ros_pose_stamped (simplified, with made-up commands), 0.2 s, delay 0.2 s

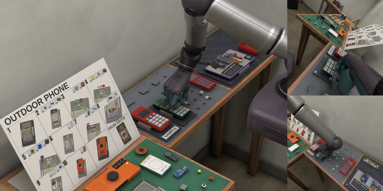R 462 46 27, 0 2 -100, -2 100 2, 7, tips 17 31 106, 18 61 104, 6 43 74, -10 41 66, -21 39 60. Base. Camera -334 1189 1071, 52 -62 -58, -78 -63 -2
pose: {position: {x: 0.4618, y: 0.0460, z: 0.0274}, orientation: {x: 0.008, y: -1.000, z: -0.012, w: 0.001}}
gripper: {position: 0.0065}
thumb: {thumb_x: 0.0174, thumb_y: 0.0308, thumb_z: 0.1065}
index: {index_x: 0.0185, index_y: 0.0611, index_z: 0.1040}
middle: {middle_x: 0.0061, middle_y: 0.0435, middle_z: 0.0741}
ring: {ring_x: -0.0096, ring_y: 0.0407, ring_z: 0.0656}
little: {little_x: -0.0212, little_y: 0.0388, little_z: 0.0596}
base: {forward: 0.0000, left: 0.0000, turn_left: 0.000}

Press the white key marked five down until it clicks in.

pose: {position: {x: 0.4704, y: 0.0274, z: 0.0414}, orientation: {x: -0.070, y: -0.998, z: 0.001, w: 0.000}}
gripper: {position: 0.0017}
thumb: {thumb_x: 0.0184, thumb_y: 0.0359, thumb_z: 0.1045}
index: {index_x: 0.0184, index_y: 0.0617, index_z: 0.1064}
middle: {middle_x: 0.0061, middle_y: 0.0435, middle_z: 0.0711}
ring: {ring_x: -0.0096, ring_y: 0.0407, ring_z: 0.0626}
little: {little_x: -0.0202, little_y: 0.0388, little_z: 0.0566}
base: {forward: 0.0001, left: -0.0001, turn_left: 0.000}
